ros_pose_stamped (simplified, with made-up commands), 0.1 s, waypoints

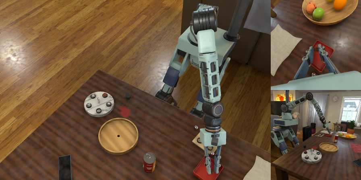R 603 376 71, 44 39 -81, 66 -75 -1, 20. Camera 1171 373 1147, -52 -38 -76, -58 81 -1
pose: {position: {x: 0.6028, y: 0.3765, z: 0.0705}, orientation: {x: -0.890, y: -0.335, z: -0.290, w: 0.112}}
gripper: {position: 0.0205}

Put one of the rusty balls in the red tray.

pose: {position: {x: 0.6025, y: 0.3765, z: 0.0707}, orientation: {x: -0.890, y: -0.335, z: -0.289, w: 0.112}}
gripper: {position: 0.0138}
